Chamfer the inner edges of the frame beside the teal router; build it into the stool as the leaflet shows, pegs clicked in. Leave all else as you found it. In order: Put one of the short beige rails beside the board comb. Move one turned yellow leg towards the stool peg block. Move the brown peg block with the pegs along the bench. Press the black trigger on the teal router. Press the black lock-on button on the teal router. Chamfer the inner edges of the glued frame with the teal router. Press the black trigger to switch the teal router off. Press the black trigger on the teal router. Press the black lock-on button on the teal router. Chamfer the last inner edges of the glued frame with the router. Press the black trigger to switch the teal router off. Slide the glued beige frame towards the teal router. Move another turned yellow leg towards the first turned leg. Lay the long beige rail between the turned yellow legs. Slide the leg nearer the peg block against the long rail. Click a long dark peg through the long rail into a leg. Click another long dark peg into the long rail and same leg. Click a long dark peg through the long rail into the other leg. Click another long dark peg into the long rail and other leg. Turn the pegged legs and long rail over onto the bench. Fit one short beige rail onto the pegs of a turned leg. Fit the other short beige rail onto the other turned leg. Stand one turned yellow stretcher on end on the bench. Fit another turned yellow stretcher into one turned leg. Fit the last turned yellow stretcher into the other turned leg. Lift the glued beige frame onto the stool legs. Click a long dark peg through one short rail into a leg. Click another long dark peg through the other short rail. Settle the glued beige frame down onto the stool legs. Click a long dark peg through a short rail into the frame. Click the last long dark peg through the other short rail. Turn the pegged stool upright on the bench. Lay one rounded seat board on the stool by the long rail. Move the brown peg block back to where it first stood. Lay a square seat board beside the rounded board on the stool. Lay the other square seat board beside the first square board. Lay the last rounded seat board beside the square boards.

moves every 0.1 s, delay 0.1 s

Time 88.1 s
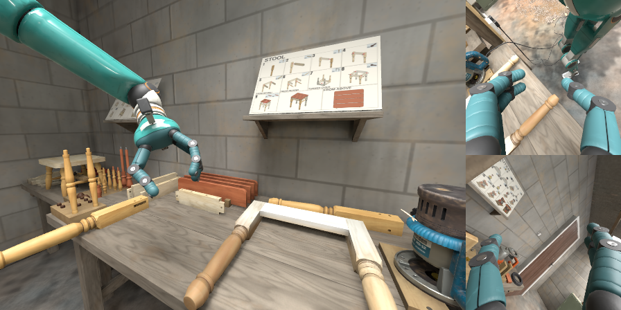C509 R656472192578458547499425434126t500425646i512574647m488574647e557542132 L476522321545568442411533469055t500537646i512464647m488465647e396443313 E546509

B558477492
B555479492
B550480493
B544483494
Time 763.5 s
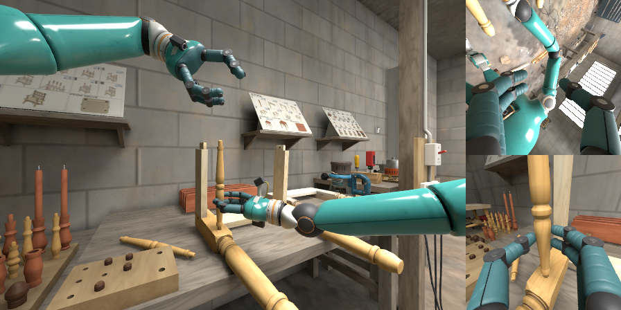C500 R495530376416493554554497584020t500481645i512519646m488518646e600512300 L499465332578557475562425523048t500533645i512468646m488468646e425469289 E485500

R500505500
R500505501
R499505501
R499505500
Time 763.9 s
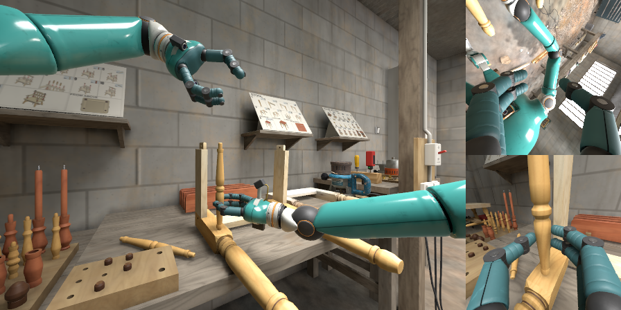C500 R495532376416493554554497584020t500481645i512519646m488518646e599512300 L499465332578557475562425523048t500533645i512468646m488468646e425469289 E485500

R500505500
R500504500
R500503500
hold
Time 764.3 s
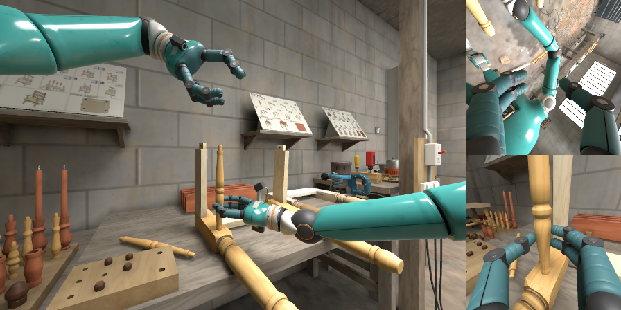C500 R495533376416493554554497584020t500481645i512519646m488518646e598513300 L499465332578557475562425523048t500533645i512468646m488468646e425469289 E485500

hold
Rt500504499i500497499m500497499
Rt500501500i500499500m500499500
Rt500499500i500502500m500502500
Rt500497500i500503500m500503500
Rt500496500i500504500m500504500
Rt500492500i500508500m500508500
